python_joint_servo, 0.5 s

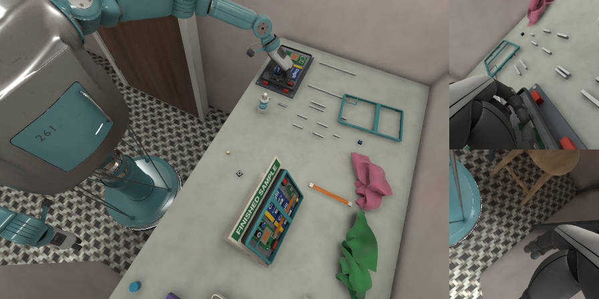R joints -42 14 0 128 0 -80 0, 92 -303 713, -58 -24 -78, 79 5 -61, 96, tips 15 -12 123, 21 106 124, 4 106 125. L joints 53 69 -62 52 108 -35 -34, 516 614 867, 5 0 -100, -100 0 -5, 1, tips 19 -34 106, 21 -56 108, 6 -45 63. Torso joints 328. Base. Camera 647 -59 1544, -23 38 -90, 87 49 -2
right.servo_j([-0.735, 0.249, -0.002, 2.235, 0.003, -1.393, 0.005])
right.gripper.move(0.096)
right.move_thumb(0.015, -0.012, 0.123)
right.move_index(0.021, 0.106, 0.124)
right.move_middle(0.004, 0.106, 0.125)
left.servo_j([0.932, 1.204, -1.080, 0.911, 1.893, -0.619, -0.595])
left.gripper.move(0.001)
left.move_thumb(0.019, -0.034, 0.106)
left.move_index(0.021, -0.056, 0.108)
left.move_middle(0.006, -0.045, 0.063)
torso.move(0.328)
base.move(0.000, 0.000, 0.000)

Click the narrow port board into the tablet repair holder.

left.servo_j([0.930, 1.202, -1.079, 0.912, 1.895, -0.620, -0.600])
left.gripper.move(0.007)
left.move_thumb(0.018, -0.031, 0.105)
left.move_index(0.019, -0.062, 0.107)
left.move_middle(0.006, -0.044, 0.068)
